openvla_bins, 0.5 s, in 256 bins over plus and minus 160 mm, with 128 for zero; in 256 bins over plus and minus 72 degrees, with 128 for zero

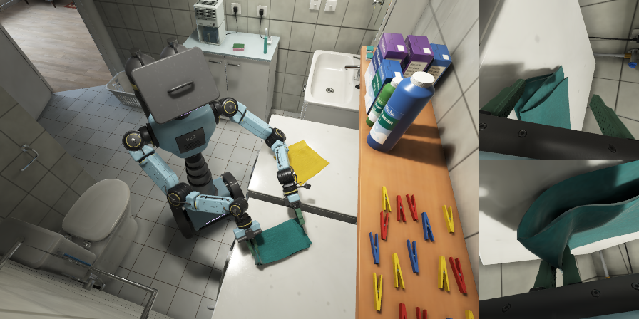R 66 400 1040, 34 94 6, 92 -34 21, 10. L 279 275 1104, 31 95 -8, -12 -5 -99, 99. Camera 1975, -3 -59 -81

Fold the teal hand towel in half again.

138 127 134 128 123 123 12 128 128 128 128 128 128 232
